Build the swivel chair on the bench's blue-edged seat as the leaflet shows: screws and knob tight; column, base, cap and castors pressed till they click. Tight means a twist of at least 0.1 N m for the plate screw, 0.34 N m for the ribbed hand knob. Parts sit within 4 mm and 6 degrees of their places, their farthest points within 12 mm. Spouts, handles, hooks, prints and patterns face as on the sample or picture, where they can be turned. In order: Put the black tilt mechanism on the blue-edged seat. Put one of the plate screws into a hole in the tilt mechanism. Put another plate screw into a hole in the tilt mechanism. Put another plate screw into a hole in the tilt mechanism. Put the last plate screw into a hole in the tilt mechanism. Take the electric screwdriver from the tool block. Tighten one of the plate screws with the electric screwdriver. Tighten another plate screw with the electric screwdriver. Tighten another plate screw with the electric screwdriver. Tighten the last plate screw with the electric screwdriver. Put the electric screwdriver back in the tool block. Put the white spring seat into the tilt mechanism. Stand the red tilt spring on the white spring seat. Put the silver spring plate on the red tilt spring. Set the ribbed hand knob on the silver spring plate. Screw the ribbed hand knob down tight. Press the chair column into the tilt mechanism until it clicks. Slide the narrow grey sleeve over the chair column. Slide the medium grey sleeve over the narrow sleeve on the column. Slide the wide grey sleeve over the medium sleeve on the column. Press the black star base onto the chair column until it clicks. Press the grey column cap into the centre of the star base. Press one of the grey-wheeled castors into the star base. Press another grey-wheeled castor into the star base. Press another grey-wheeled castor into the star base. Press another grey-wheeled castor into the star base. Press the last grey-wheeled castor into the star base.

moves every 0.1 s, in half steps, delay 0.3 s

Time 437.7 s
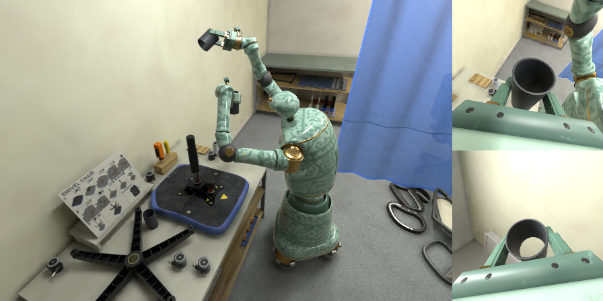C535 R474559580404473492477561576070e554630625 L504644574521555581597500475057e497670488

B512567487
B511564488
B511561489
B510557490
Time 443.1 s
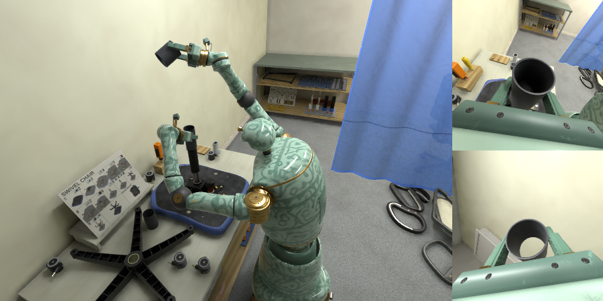C535 R439558519404473502485561578070e521630551 L448669525531554578593500462057e448687432

L502500499
L503504501
L500506500
L500508500
L502508499
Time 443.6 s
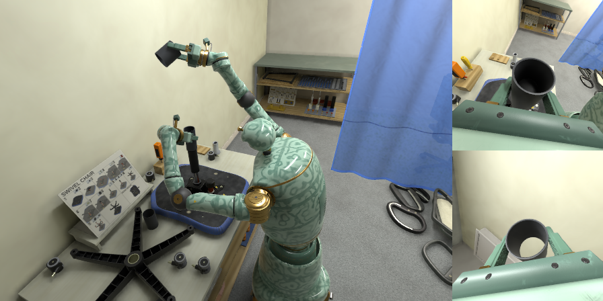C535 R439559519404473503485561578070e521630551 L448670525531554578593500462057e448688432

L502506499
L502506499
L502508499
L502506499
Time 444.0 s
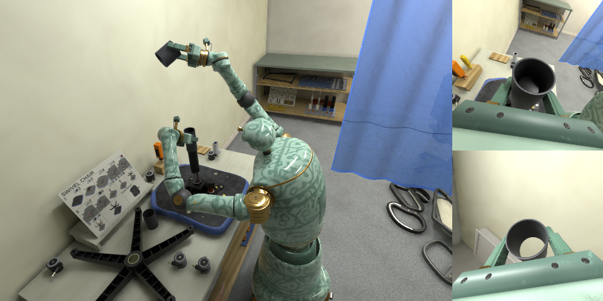C535 R439559519404473503485561578070e521630551 L448672525531555578593500462057e448689431

hold
hold
L502540499
L502580499
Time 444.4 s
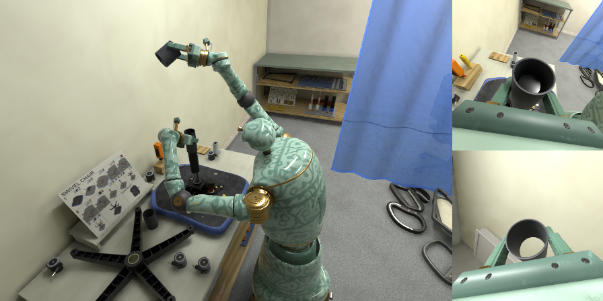C535 R439559519404473503485561578070e521630551 L448673525531555578593500462057e448691431

L500600500
L503598501
L503596501
L502596499
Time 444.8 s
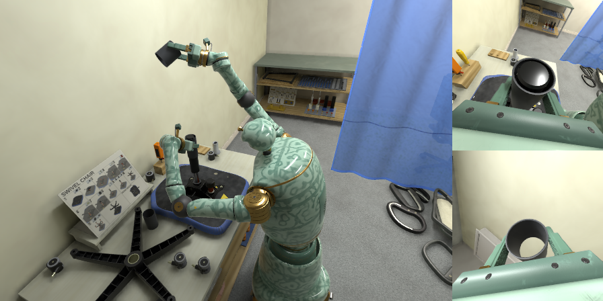C535 R439559519404473503485561578070e521630551 L448684525531554578593500463057e448697429

L502596499e524570490
L502596499e525568492
L503590501
L502582499
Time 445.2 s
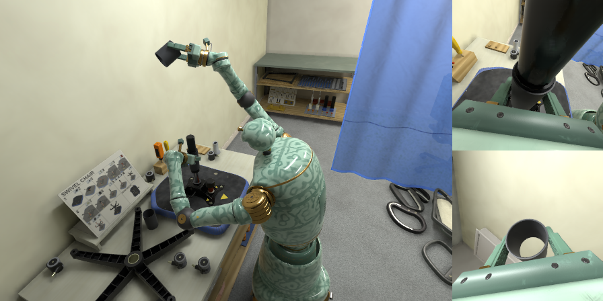C535 R439558519404473502485561578070e521630551 L448706525531554578593501463057e451712426

L502562499
L502544499
L502532499
L502526499
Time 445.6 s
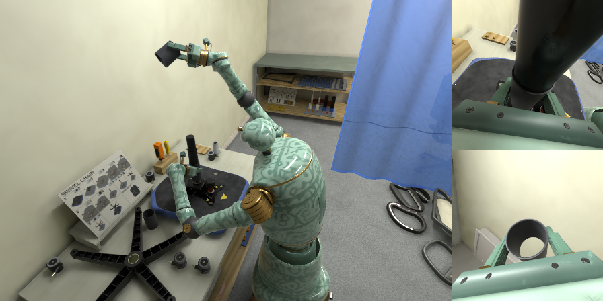C535 R439559519404473503485561578070e521630551 L448725525531555578593500462057e456725424

L502514499
hold
hold
L501498502500500500511
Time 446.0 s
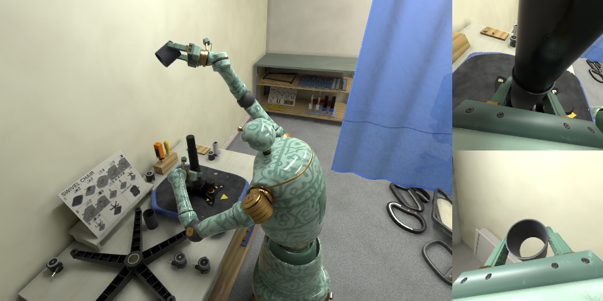C535 R439559519404473503485561578070e521630551 L448731525531555578593500463057e459730423

hold
hold
L502500499
L500496496
L493484481
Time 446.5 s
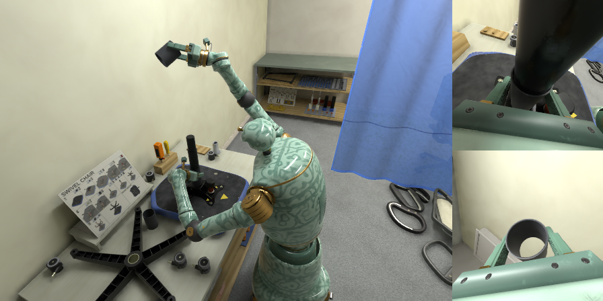C535 R439558519404473503485561578070e521630551 L448731525531555578593500463068e459730423

L484468461
L468460438500492500500
L451464424500478500500
L438490425500462500500
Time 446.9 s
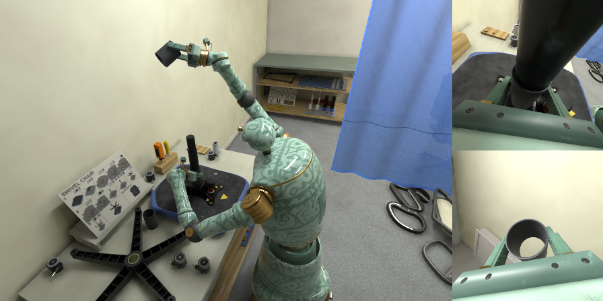C535 R439559519404473503485561578070e521630551 L447730523531555578593500463068e459730421

L426516430500450500513e524520426
L425530435499444498500e532528432
L426534437499440498500
L426534437500440500500
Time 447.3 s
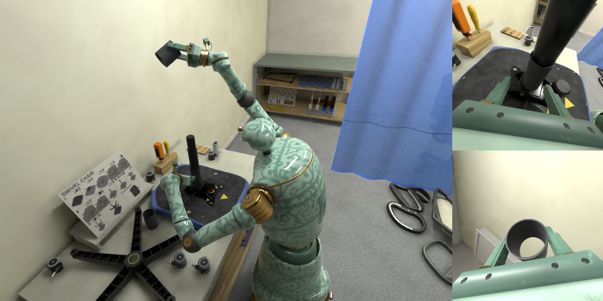C535 R439558518404473502485561578070e521630551 L435725507515555582598500482074e458727408

L425536435500442500500
L427536434500442500500
L427536434500442500500e529526478
L428534433498440501500e527530491
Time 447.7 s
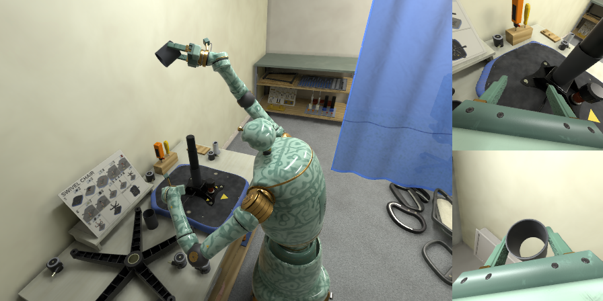C535 R439559519404473502485561578070e521630551 L419733493479555581597500525081e465732394

L427536431498440501500e526528501
L428534429498440501500e524528509
L435532432500444500500
L460522459500464500500
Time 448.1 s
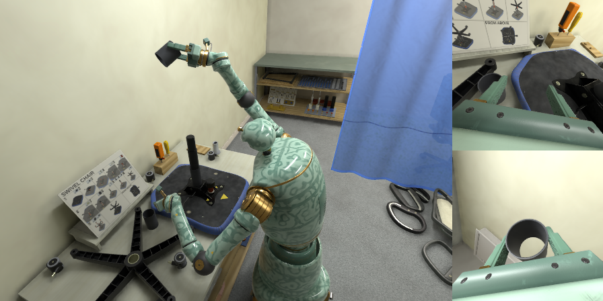C535 R439559519404473503485561578070e521630551 L404741479448556564577500563081e471737389

hold
L499500498
hold
L498504501
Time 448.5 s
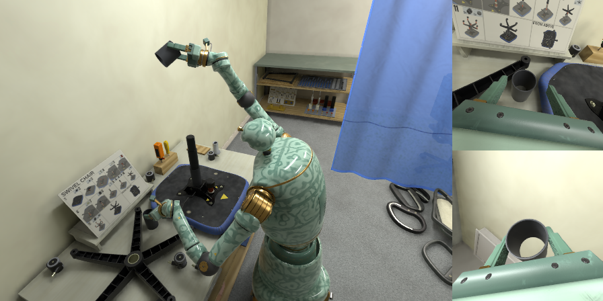C535 R439559519404473503485561578070e521630551 L393746467430555545554500584081e475742391

L481528511
L464550519
L464552519
L471542514
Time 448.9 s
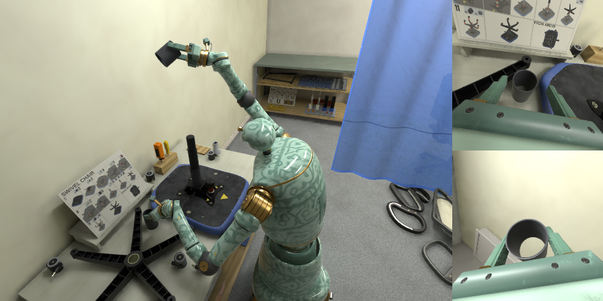C535 R439558518404473503485561578070e521630551 L392747468430556545554500584081e475742391

L481528511
L487522510
L494512506
hold
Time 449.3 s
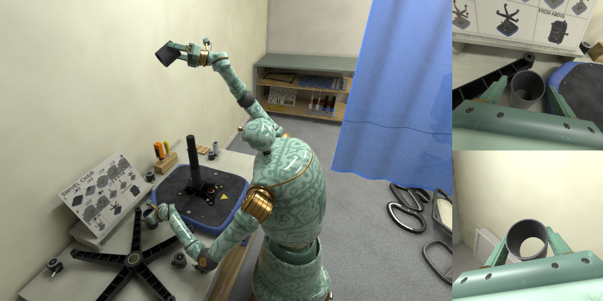C535 R439558519404473503485561578070e521630551 L385758471430556545554500584081e474743397

hold
L502498499500500500497
hold
L500498500500500500497
hold
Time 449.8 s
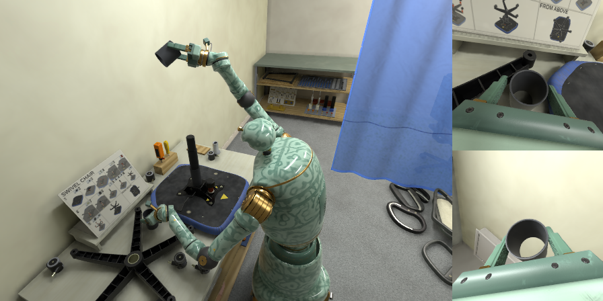C535 R439558518404473503485561578070e521630551 L383760472430556545554500584081e473744399

L503498501500500500497
L503498501
L502498499500500500497
hold
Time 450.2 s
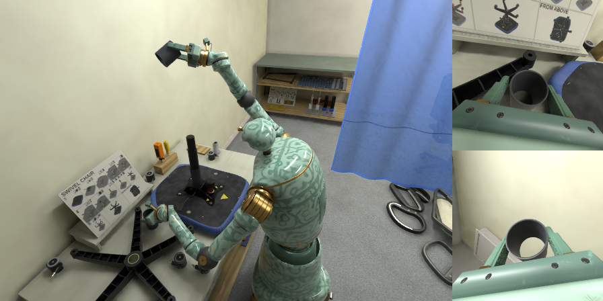C535 R439559519404473503485561578070e521630551 L383760472430556545554500584075e473744399

L500498500500500500497
hold
L500498500500500500497
L502498499
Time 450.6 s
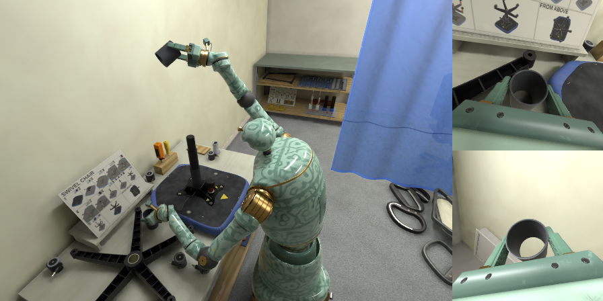C535 R439559519404473503485561578070e521630551 L384760472430556545554500584069e473744399

L502498499500500500497
hold
L500496500
L500482500
L502464499
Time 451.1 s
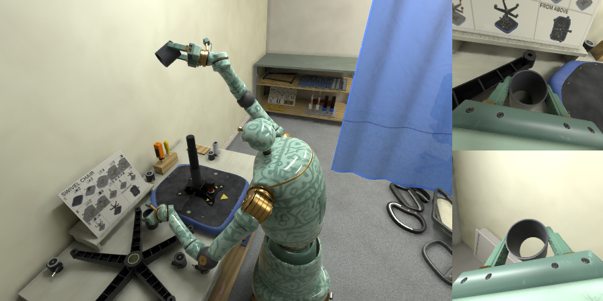C535 R439558519404473503485561578070e521630551 L383760472430556545554500584064e473744399

L502442499
L502434499
L503454501
hold
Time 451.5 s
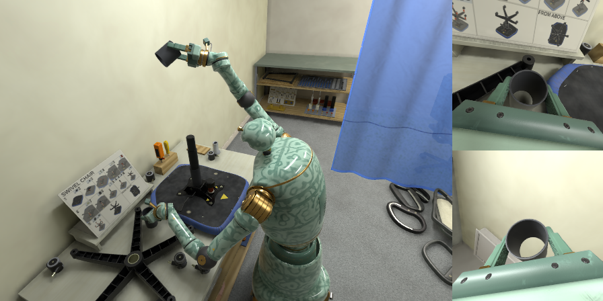C535 R439559519404473503485561578070e521630551 L383755472430556544554500584064e472743399

L500496500
hold
hold
hold
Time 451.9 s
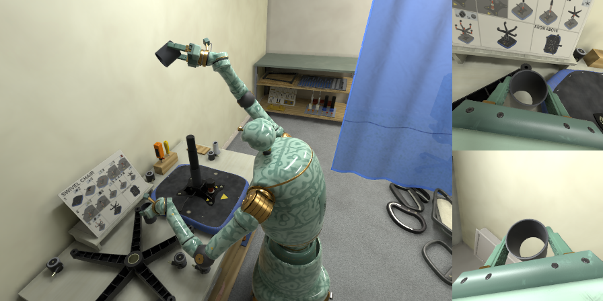C535 R439559519404473503485561578070e521630551 L384747472430556545554500584064e470740399

L500500500
hold
hold
hold
L512448505493516500500
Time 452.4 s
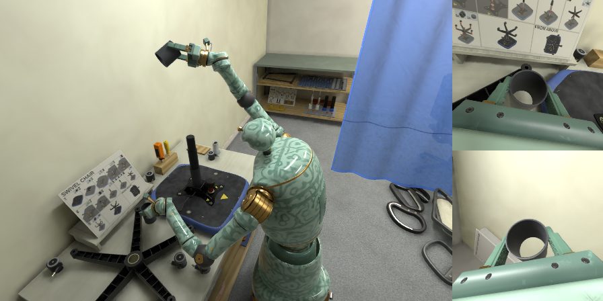C535 R439558519404473503485561578070e521630551 L383748472430556545554500584064e470740399

L521398508487532498500
L528376516487536498500
L532380527489536497500
L537382536492536498500
L540382541496534498500
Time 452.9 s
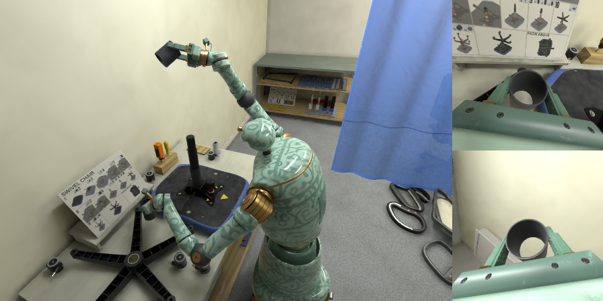C535 R439558519404473503485561578070e521630551 L385737473436558549563503578064e465734397

L542384545499532498500
L543384546502532499500
L546386547503532498500
L549388548503532498500
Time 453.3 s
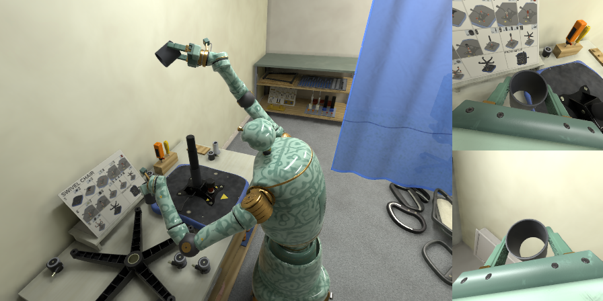C535 R439559519404473503485561578070e521630551 L392712480451562561580505560064e455720400

L552390549503530498500
L553388548503530498500e485426553
L555390547504530500500
L558390547506528499500
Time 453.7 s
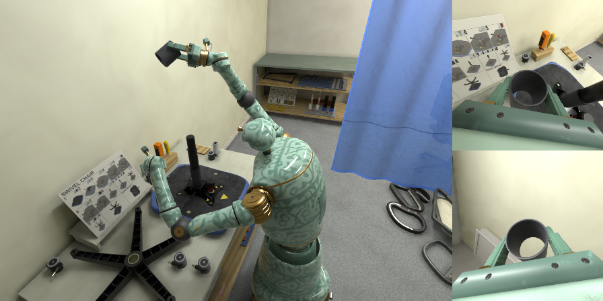C535 R439559518404473503485561578070e521630551 L402689491467562571592503539064e449704408

L559392545506528499500
L562392542506528499500
L564394541506526499500
L561400541507524500500
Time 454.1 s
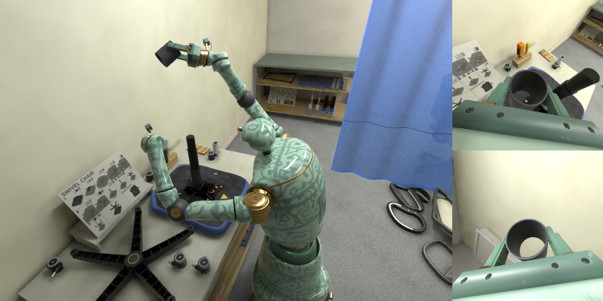C535 R439559519404473503485561578070e521630551 L413665501484560578598501519064e447688419

L540436525504516500500
hold
hold
L499500498
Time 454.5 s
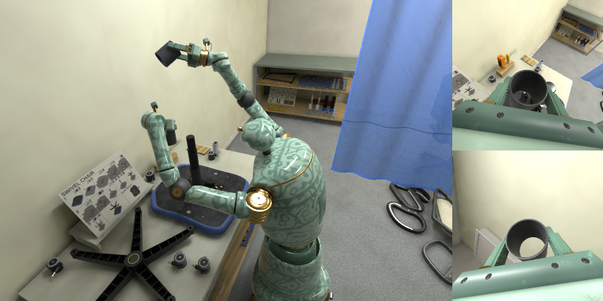C535 R439558519404473503485561578070e521630551 L426643511501557582600500499064e450670430

L506496503
L530492520
L554490538
L567490547
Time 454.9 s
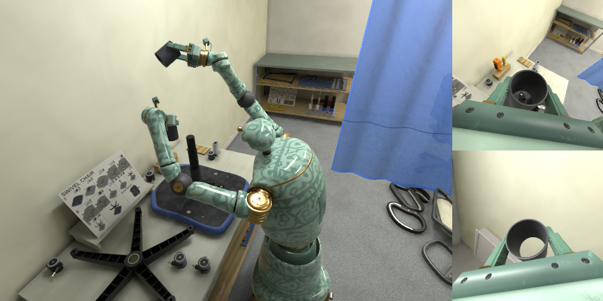C535 R439559519404473503485561578070e521630551 L427641511503556583600500496064e450668431

L567488547
L557490538e510500529
L546498531
L528514521
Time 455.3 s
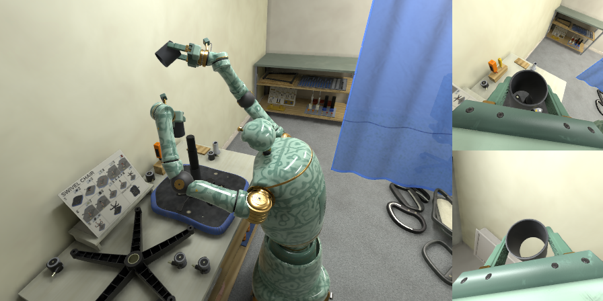C535 R439558519404473503485561578070e521630551 L437639518503556583600500496064e451667434

L515532510
L505560501
L502582499
L500594500
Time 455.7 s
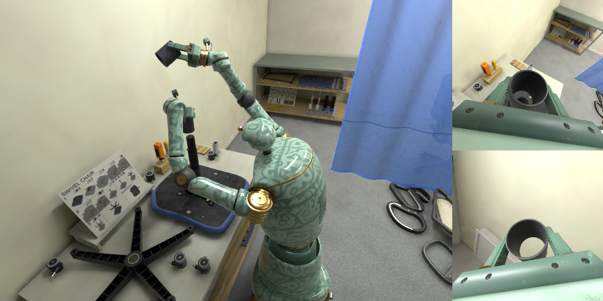C535 R439558519404473503485561578070e521630551 L446639526503556583600500496064e453667439

L502596499
L502596499
L502596499e499586487
L502596499e505586488
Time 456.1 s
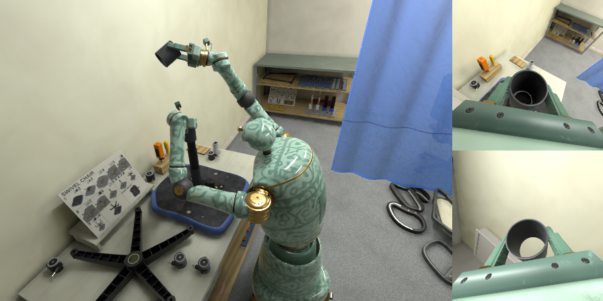C535 R439559519404473502485561578070e521630551 L446655526503556583600500497064e449681436

L500594500e510582485
L502590499
L502584499
L502566499
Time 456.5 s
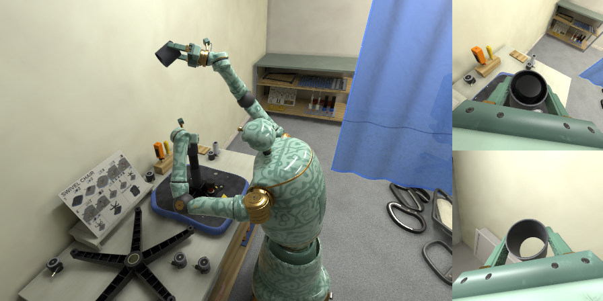C535 R439559519404473503485561578070e521630551 L447676526503556583600500496064e449699433

L502548499
L503524501
hold
hold
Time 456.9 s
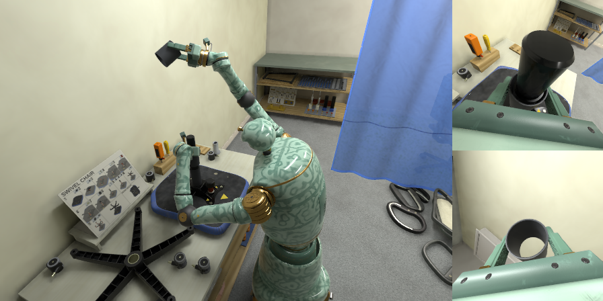C535 R439559519404473503485561578070e521630551 L446694526503556583600500496064e452713429

hold
L501500497
L500504496
L500506496
L501506497
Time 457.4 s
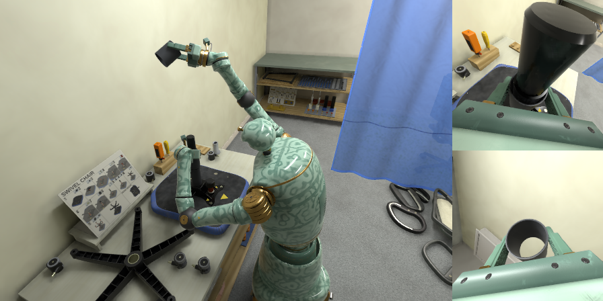C535 R439558519404473503485561578070e521630551 L447697526503556583600500496064e453716429

L502506499
L503506501
L502508499
L502508499
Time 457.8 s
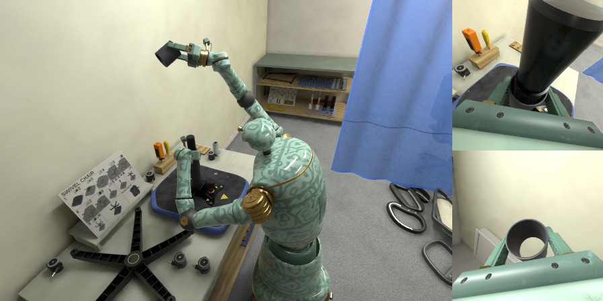C535 R439559519404473503485561578070e521630551 L446699525503556583600500496064e453717428

L502506499
hold
hold
hold
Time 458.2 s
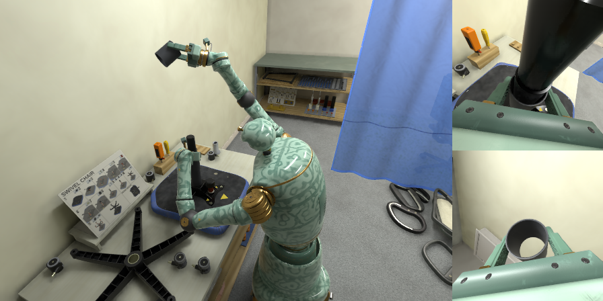C535 R439559519404473503485561578070e521630551 L446701525503556583600500496064e453718427

L502540499e517536497
L502580499
L500596500
L500586500
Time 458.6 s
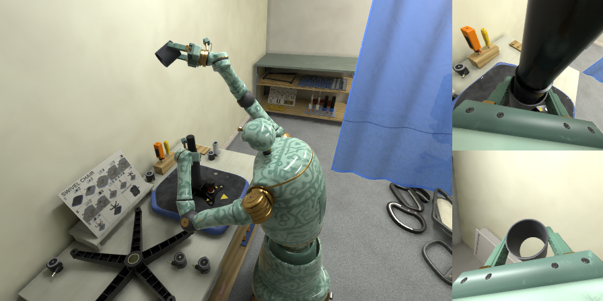C535 R439558519404473503485561578070e521630551 L446702525503556583600500496064e454719427

L503566501
L503548501
L502536499
L502528499e517522497
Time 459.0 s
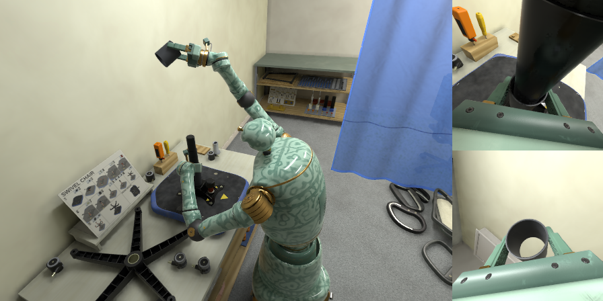C535 R439559519404473503485561578070e521630551 L446721526503556583600500496064e460732424

L502516499
hold
hold
hold
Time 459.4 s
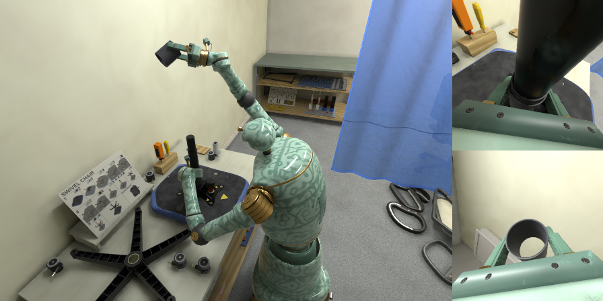C535 R439559518404473503485561578070e521630551 L447729526503556583600500496064e464737423

R503552498518484492500 L502498499502500499511
R503608498537468480500 L500496496
R504634507544460476500 L499484482
R507634500546458475500e503568589 L497466460498500501500
R510632494547458477500 L492452435498500504500
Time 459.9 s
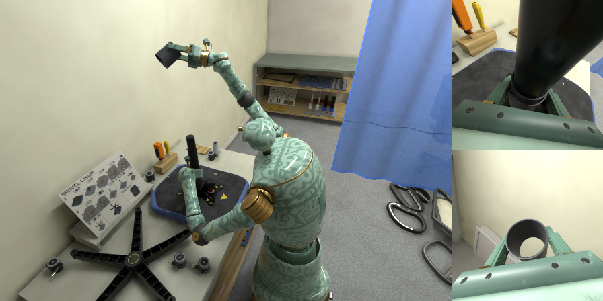C535 R439562517403475497483557580070e521632555 L447728525503556583600500497075e465738423

R512634497547460477500 L478448423494500506500
R510636501546460475500 L444474424488498512500
R510638501545458474500 L413500431482496517500e481468460
R511638503546458475500 L399516434482494517500e489478469
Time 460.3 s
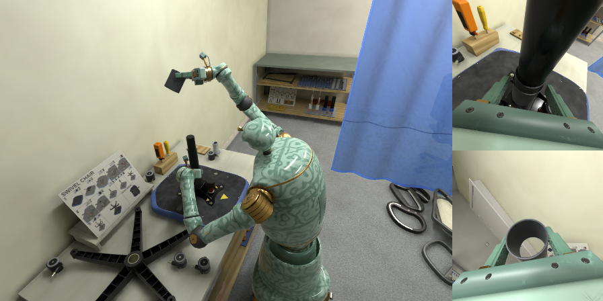C535 R440591518407498465466533588070e520647575 L445723517502556583600501497075e462734417

R513638506546458475500 L404518438484494516500e492482475
R517636506546458475500 L439510459490496511500
R516626507544462476500 L479502484
R510580506529476486500
